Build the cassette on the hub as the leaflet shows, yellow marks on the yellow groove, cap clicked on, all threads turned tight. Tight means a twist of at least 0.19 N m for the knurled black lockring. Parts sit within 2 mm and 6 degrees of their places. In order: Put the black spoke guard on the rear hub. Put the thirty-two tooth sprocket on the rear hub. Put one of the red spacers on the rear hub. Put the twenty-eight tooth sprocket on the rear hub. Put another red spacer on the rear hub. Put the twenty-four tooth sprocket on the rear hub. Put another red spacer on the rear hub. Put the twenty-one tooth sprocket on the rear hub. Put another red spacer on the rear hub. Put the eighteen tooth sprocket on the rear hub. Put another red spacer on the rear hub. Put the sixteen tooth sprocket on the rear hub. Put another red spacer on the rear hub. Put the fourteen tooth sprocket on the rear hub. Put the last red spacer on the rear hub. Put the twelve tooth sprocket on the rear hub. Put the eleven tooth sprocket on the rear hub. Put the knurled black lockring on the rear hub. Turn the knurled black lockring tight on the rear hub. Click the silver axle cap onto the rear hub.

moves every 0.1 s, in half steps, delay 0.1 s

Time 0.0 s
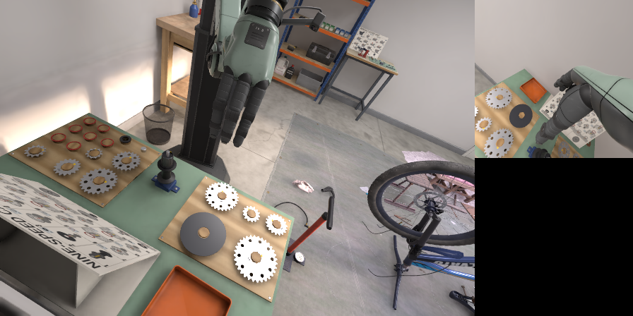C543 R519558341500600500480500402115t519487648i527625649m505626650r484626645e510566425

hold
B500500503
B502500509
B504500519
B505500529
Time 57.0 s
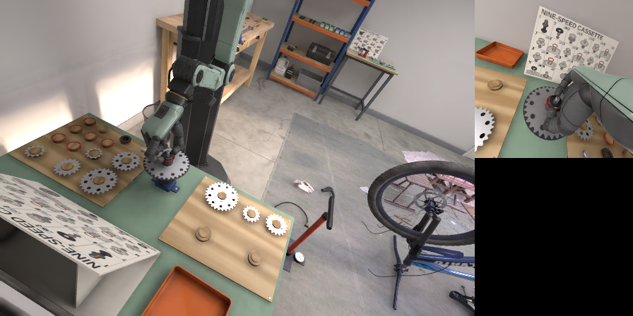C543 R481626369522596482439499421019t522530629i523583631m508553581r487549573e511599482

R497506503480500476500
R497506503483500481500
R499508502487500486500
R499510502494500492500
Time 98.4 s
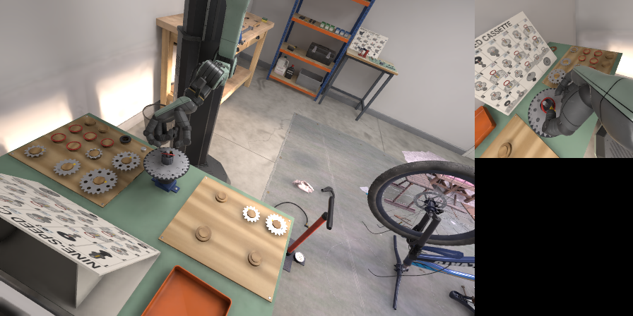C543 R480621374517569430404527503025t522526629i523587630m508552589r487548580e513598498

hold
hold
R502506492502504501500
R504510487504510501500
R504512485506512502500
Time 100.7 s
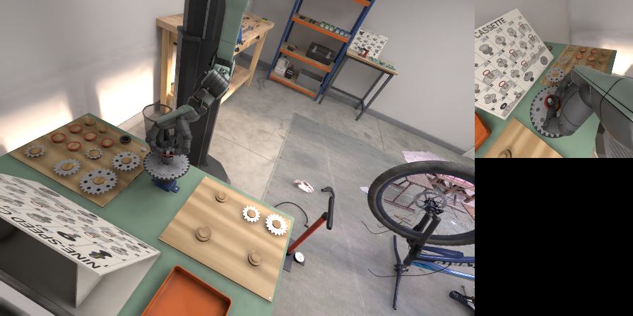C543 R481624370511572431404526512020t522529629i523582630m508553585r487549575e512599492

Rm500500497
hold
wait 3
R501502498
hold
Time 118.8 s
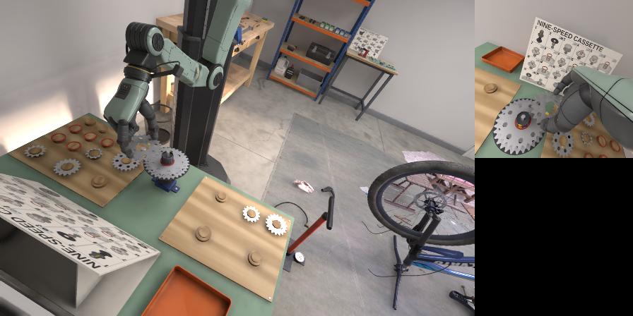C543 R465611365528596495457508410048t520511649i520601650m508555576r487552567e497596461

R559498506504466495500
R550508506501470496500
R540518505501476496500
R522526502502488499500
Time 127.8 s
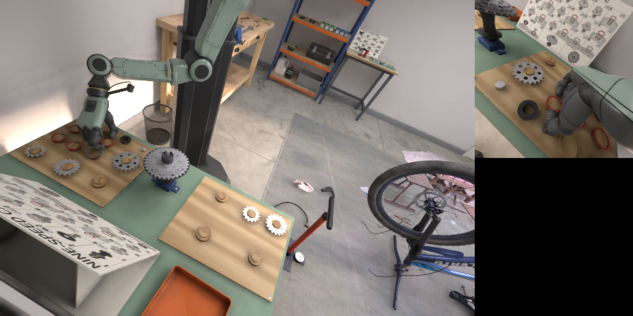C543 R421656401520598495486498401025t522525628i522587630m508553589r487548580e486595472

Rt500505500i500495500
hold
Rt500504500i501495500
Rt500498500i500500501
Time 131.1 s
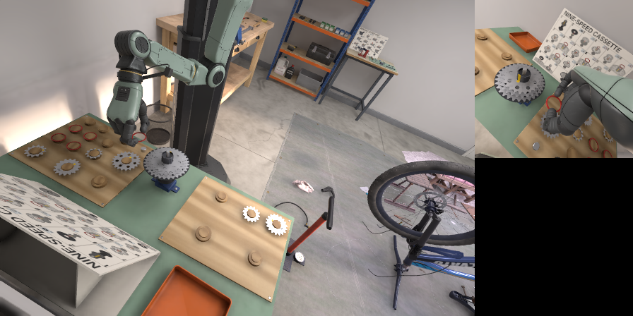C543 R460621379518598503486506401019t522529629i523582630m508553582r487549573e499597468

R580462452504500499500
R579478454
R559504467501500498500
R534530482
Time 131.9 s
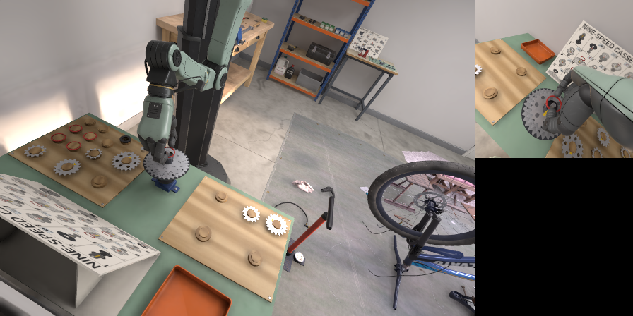C543 R480621368518598507486510401019t522529629i523582630m508553582r487549573e503597466

hold
hold
R499502502499498504500
R499504504498498506500
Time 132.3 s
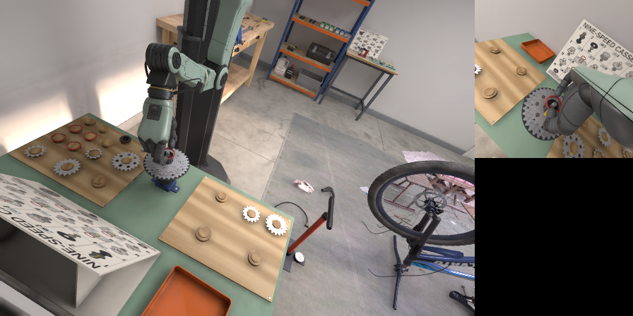C543 R480621368518598507486509401019t522529629i523582630m508553582r487549573e503597466

R501504502
R502504501
R501504502
hold
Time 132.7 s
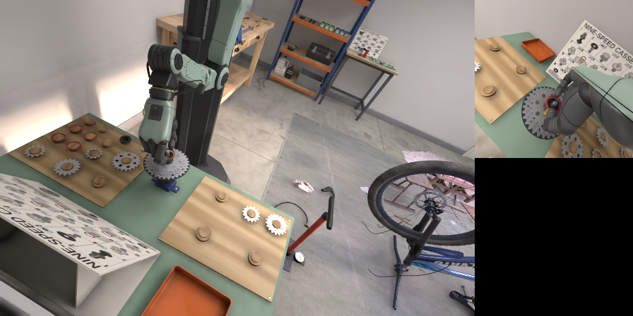C543 R480623368516599506487508401019t522529629i523582630m508553582r487549573e504597468

R499500504
hold
R501500502496500501500
R501502502489500501500
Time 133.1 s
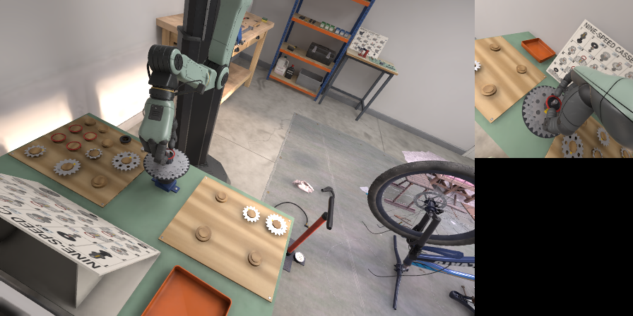C543 R480623369516599506487508401019t522529629i523582630m508553582r487549573e504598469

R501502502487500503500
R501502504487500503500
R499504502
R499504498
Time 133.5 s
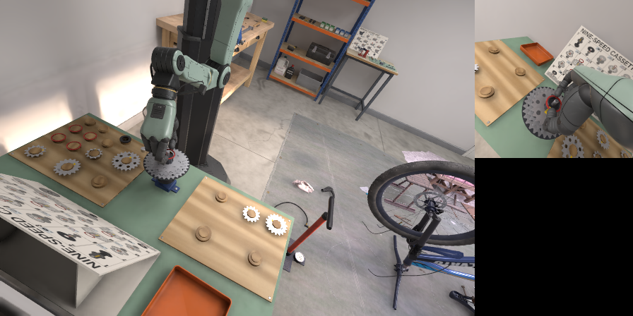C543 R480623369514599497487499401019t522529629i523582630m508553582r487549573e506598474

hold
hold
hold
hold
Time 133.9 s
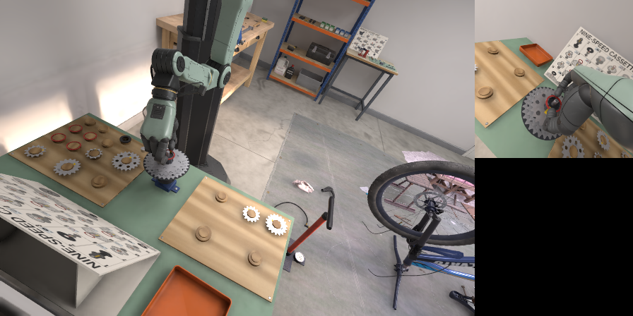C543 R480624369514599497487499401019t522529629i523582630m508553582r487549573e506598474

hold
R500504500
R500508500
R499508502498500493500
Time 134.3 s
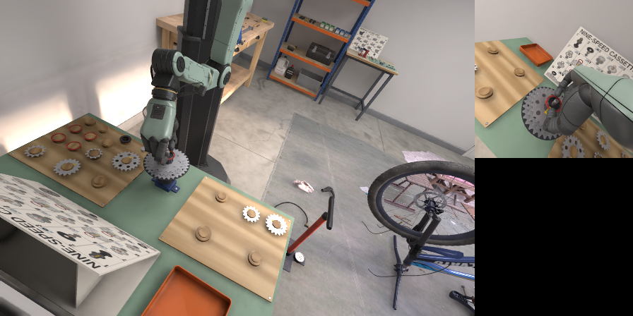C543 R480624369514599497487499401019t522529629i523582630m508553582r487549573e506598474

R499506502497500487500
R498508501497500481500
R496508501495500472500
R496508501495500467500
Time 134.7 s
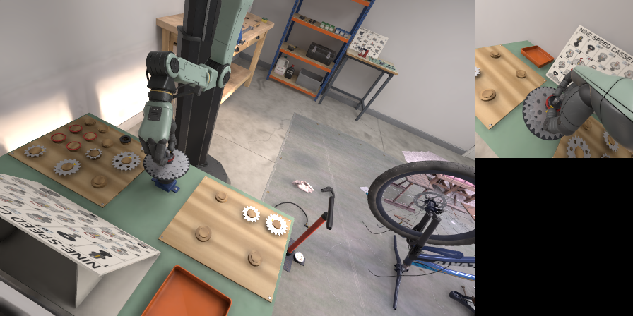C543 R480626369526596495487498401019t522529629i523582630m508553582r487549573e505598473

R498508501496500468500
R498508501497500472500
R498508501498500479500
R498508501497500489500
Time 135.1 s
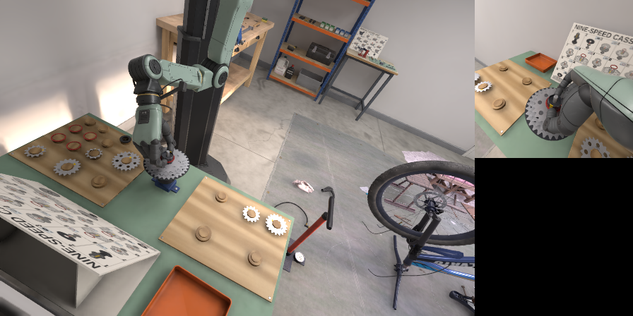C543 R481627369546589492487498401020t523529629i523583631m508553582r487549573e503598472

R500508500499500496500
R500506500
hold
hold
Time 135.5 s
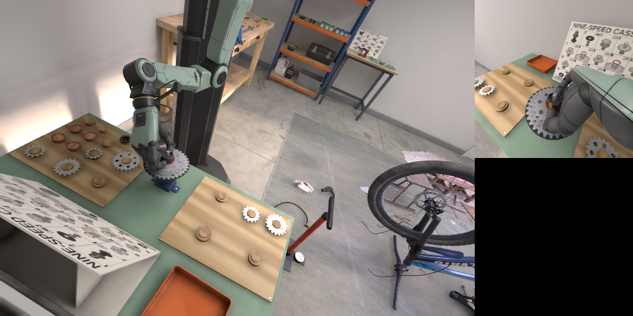C543 R481628369551586492487498401020t523529629i523583631m508553582r487549573e502598471

hold
Ri500499500
Rt501500500i500499500
Rt500499500i500501500
hold
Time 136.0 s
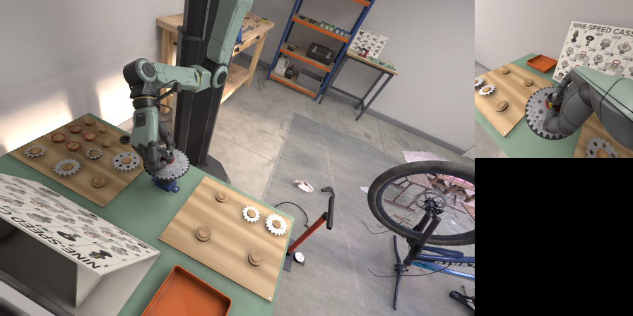C543 R481628369551586492487498401020t523529629i523583631m508553582r487549573e502598472

Rt500498500i500502500
Rt500497500i500503500m500500502r500500502
Rt499496500i499505500m500500505r500499504
Rm500500506r500499505
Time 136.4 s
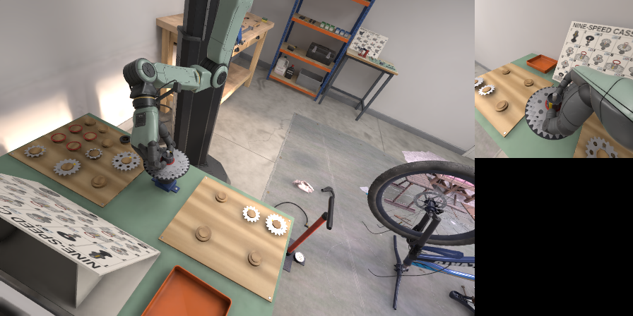C543 R481628369551586492487498401023t523527629i523585631m508553582r487549573e502598472

Rm500500505r500499504
Rt500499500m500500503r500500503
R502492501
R502478501m500500501
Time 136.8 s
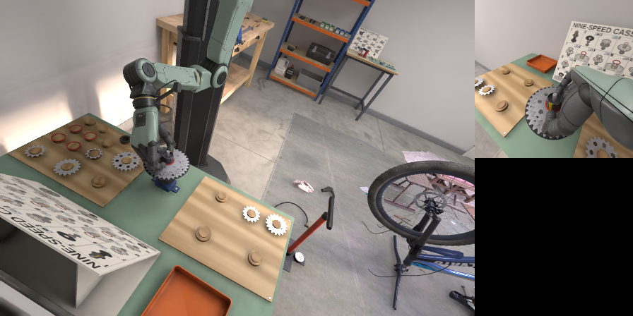C543 R481628369551586492487498401028t522524629i522589631m508552589r487548579e502598472

R500468500
R500466500
R500474500
hold
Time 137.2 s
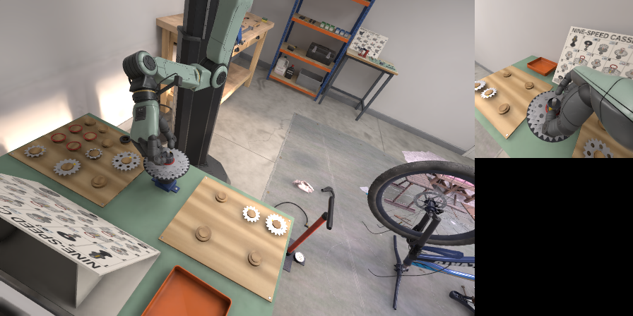C543 R481622369550586491486498401028t522524629i522589631m508552589r487548579e501598470

R500498500
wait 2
Rt500500501i500501502
Rt500495509i498508511
Rt500482518i497522518
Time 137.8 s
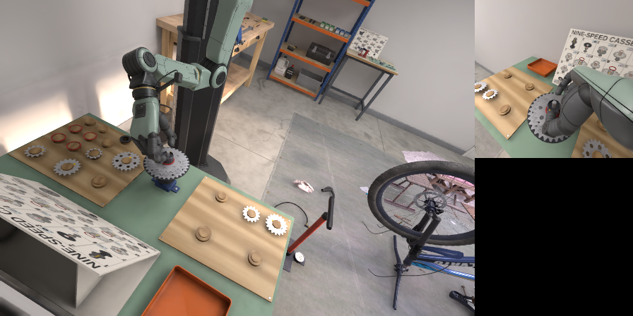C543 R481621369551586492487498401029t522524629i522590632m508552589r487548579e501598470

Rt499470518i498529515
Rt500471510i500522507
Rt498482501
Rt498492498i501505499
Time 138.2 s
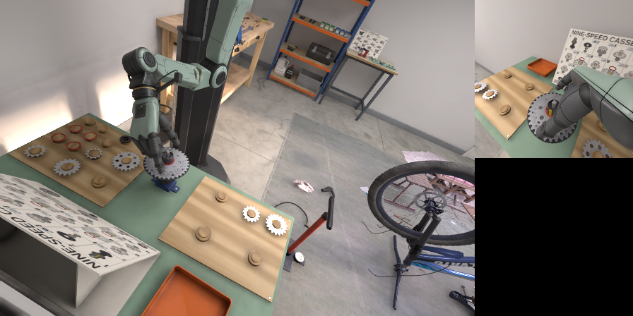C543 R481621369551586492487498401076t522492649i519621650m508552589r487548579e501598470

Ri500504499
hold
hold
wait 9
R490486506499502502500t500507501i500497501
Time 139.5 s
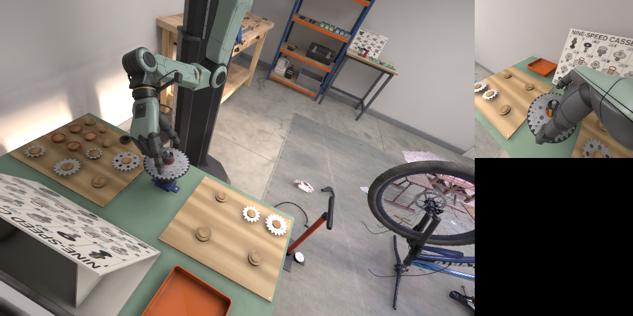C543 R481621369551586492487498401082t520487647i520624649m508552589r487548579e501598470

R476474512501508504500t500511501i500494501
R450490521504518507500t500513501i500491501
R431516531507526510500t500512500i500490500
R426538533507530512500t500511500i500490500
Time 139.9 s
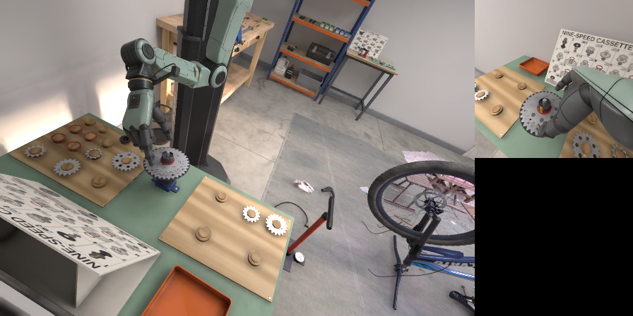C543 R470620373545589488474500403063t520501649i520614650m508552589r487548579e501598472

R427554532506532514500t500506500i500490500
R429562532508532515500t500506500i500490500
R431562531508530517500t500505500i500496500
R432562529508530517500t499500500i500501500
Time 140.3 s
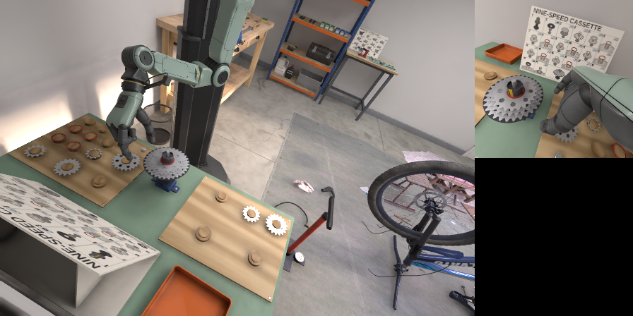C543 R456631379534593484455501411050t520509649i520603650m508552589r487548579e504599476

R437562526506528514500t500508500i500493500m500500499r500500499
R457554519506520510500t500501500i500499500m500500501r500500501
R478546511504512507500t500504500i500496500m500500499r500500501
R491528504t500498500i500501500m500500501r500500501
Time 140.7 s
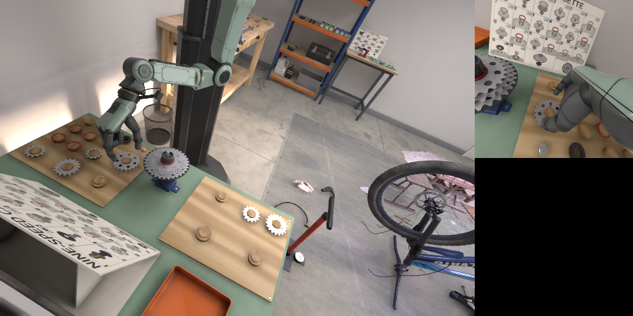C543 R444643384524596483440501420044t520514649i520600650m508552590r487548579e506599479

hold
Ri500501500
hold
R502502501
R502514501
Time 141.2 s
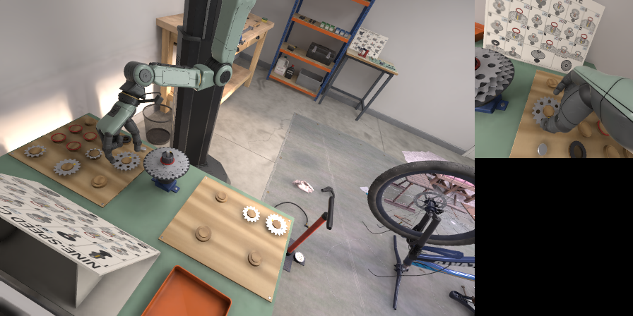C543 R443645384522596483439500421045t520512649i520600650m508552590r487548580e507599480

R501524502
R499524502
R500520500
hold
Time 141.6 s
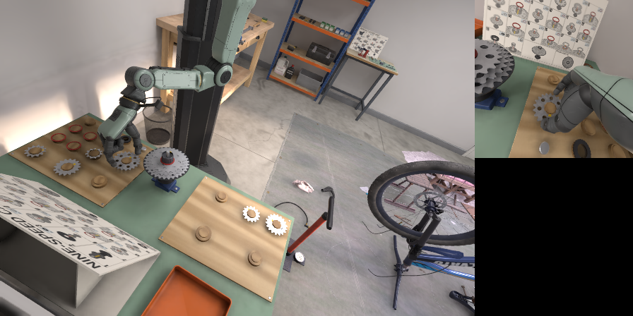C543 R443651384522596483439500421045t520512649i520600650m508552590r487548580e507599480

R500502500
R500500500
hold
Rt500502500i500499500
Rt500505500i500496500
hold
Rt500505500i500496500
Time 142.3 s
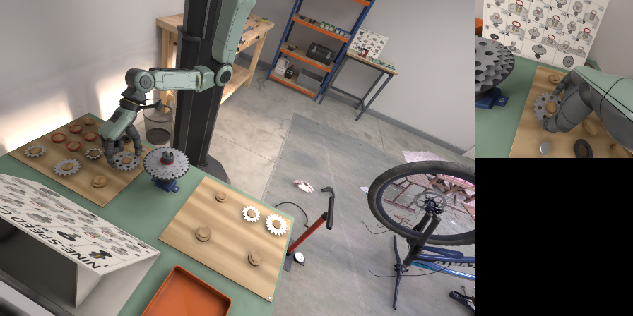C543 R443651384522596483439500421042t520515649i520598650m508552590r487548580e507599480

Rt500504500i500495500
Rt499500500i500499500
Rt500504500i500495500m500500498r500500498
Rt500505499i500494499m500499496r500500496
hold
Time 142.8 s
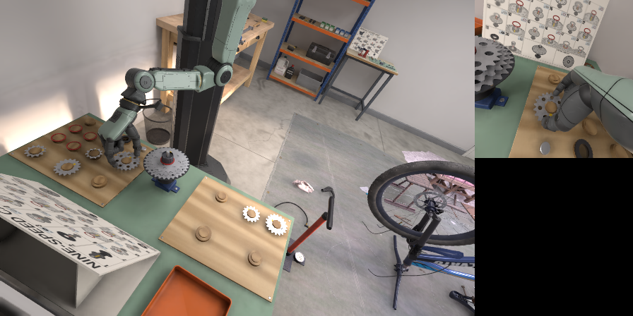C543 R443651384522596483439500421040t519516649i520597650m508552590r487549580e507599480

Rm500500496r500500496
Ri501495500m500500496r500500497
Rm500500496r500500497
Rm500500496r500501497
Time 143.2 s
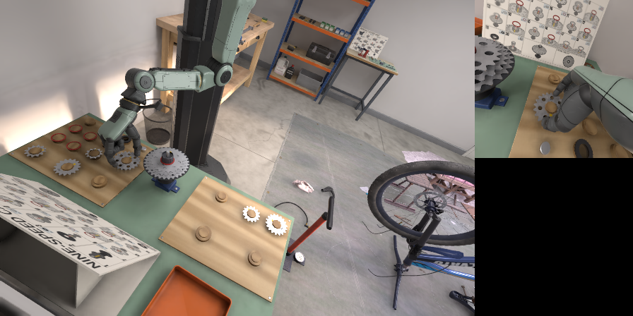C543 R443651384522596483439500421040t519516648i519596650m508552584r487549574e507599480

hold
hold
R500490500m500501498r500501499
R500478500
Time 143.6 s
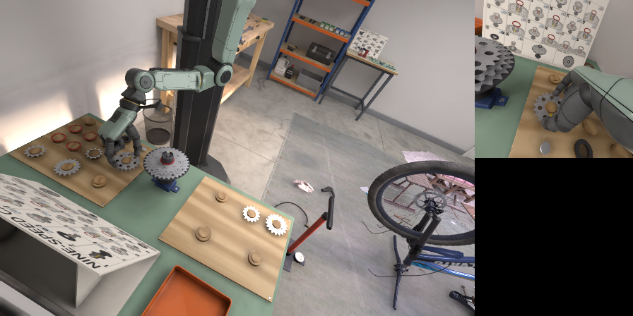C543 R443651384522596483439500421040t519516648i520596650m508552580r487550572e507599480

R500470500
R500472500
R500482500
R500494500
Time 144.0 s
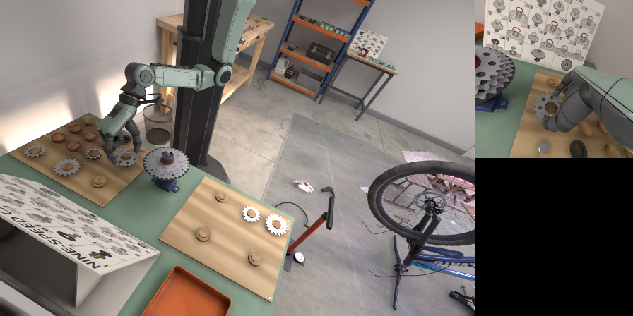C543 R443645384522596483439500421040t520516648i520596650m508553579r487550571e507599480

hold
hold
R502478499
R505452497501500498500
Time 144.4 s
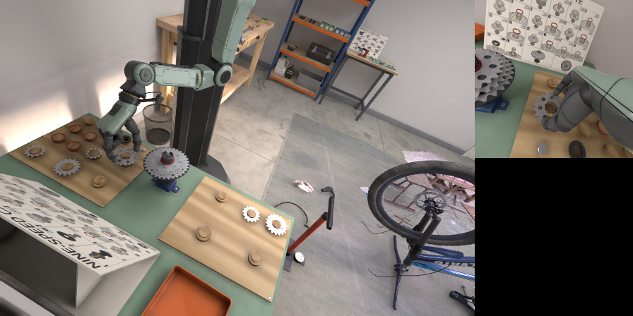C543 R443643384522596483439500421040t520516648i520596650m508553579r487550571e507599480

R512430495
R516418494503500497500
R519412491
R525410486503500497500
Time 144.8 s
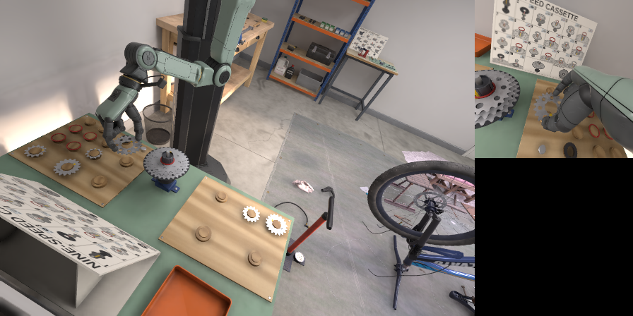C543 R446628383523596484438502421040t520516648i520596650m508553579r487550571e506599478

R541418480504500495500
R557432474504498493500
R569456467505498495500
R581476462505500495500
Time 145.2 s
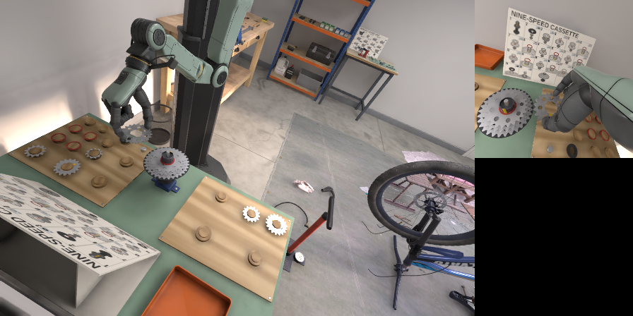C543 R458611377526596487439506421040t520516648i520596650m508553579r487550571e503598472

R586490460
R584498461501500496500
R569510469501500496500
R548522478501498496500
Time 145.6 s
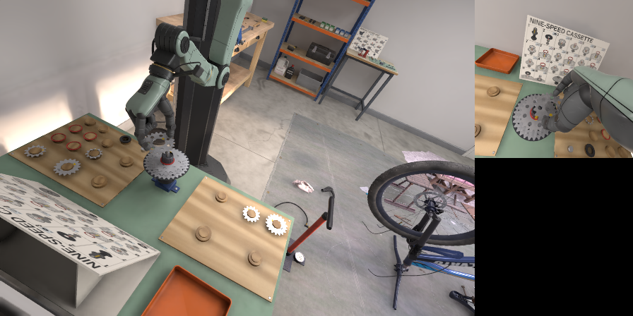C543 R476611369528595489438509422040t520516648i520596650m508553579r487550571e505598470

R524528488
R507528498
R500516500
hold
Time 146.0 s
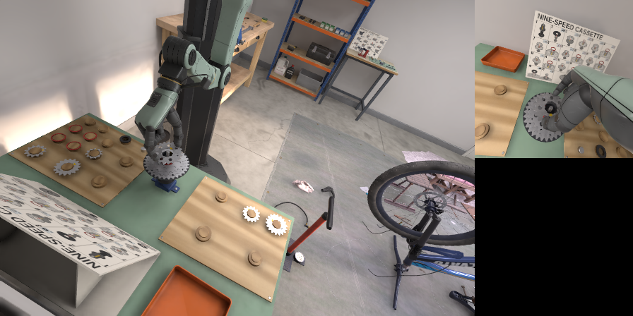C543 R479616368529595490439510421040t520516648i520596650m508553579r487550571e506598472

hold
R499504502500502500500
R500508500499502502500
R500508500
R502506501
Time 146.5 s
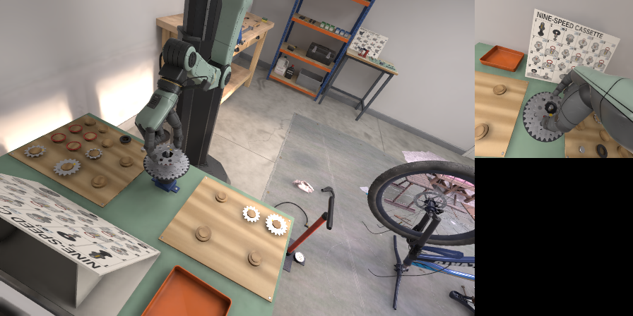C543 R479617368528595489438509422040t520516648i520596650m508553579r487550571e507598473

R502502501
R501500502
R503500503
R503500503
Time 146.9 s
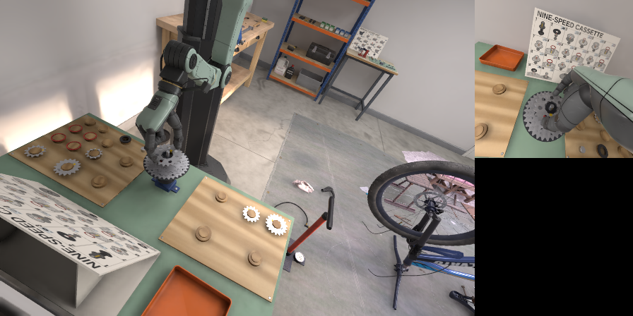C543 R480618368528595489438509422040t519516648i520597650m508553579r487550571e507598474

R503500503497500503500
R503500505492500508500
R503502505489500509500
R503502505490500507500
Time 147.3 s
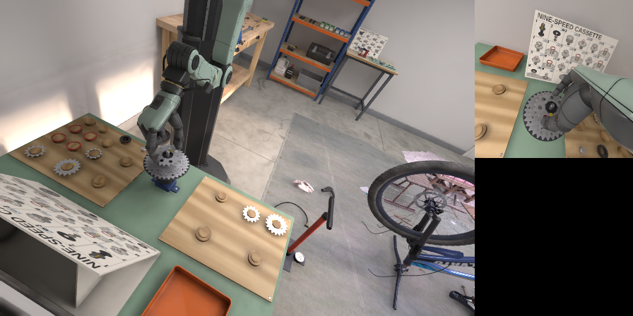C543 R480618368525596486438505422040t520516648i520597650m508553579r487550571e508599476

R501502502
R498502499
hold
hold
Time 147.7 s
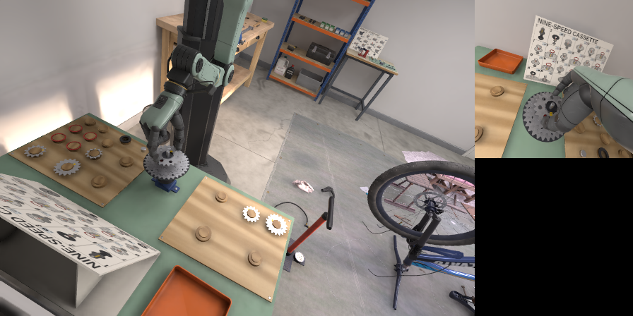C543 R480619369522596482438499421040t520517648i520597650m508553579r487550571e510599480

R500500500
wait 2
R500504500
R500508500
R500510500
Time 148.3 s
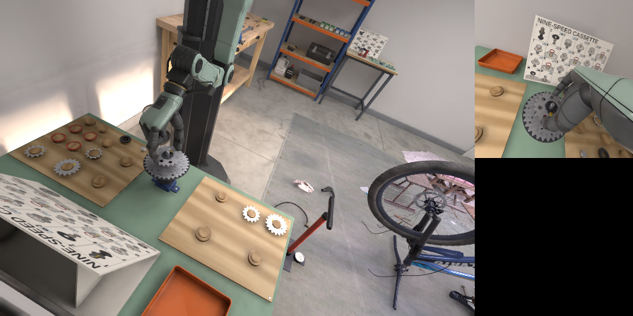C543 R480619369522596482438499421040t520516648i520597650m508553579r487550571e510599480

R500512500
R500512500
R500510500
R500510500
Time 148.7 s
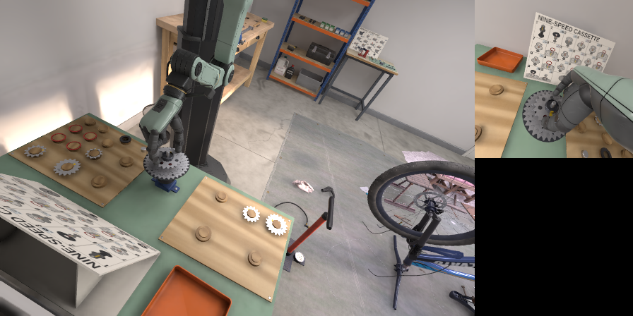C543 R480622369522596482438499421040t520516648i520597650m508553579r487550571e510599481

R500510500
hold
hold
Rt500505500r500500499
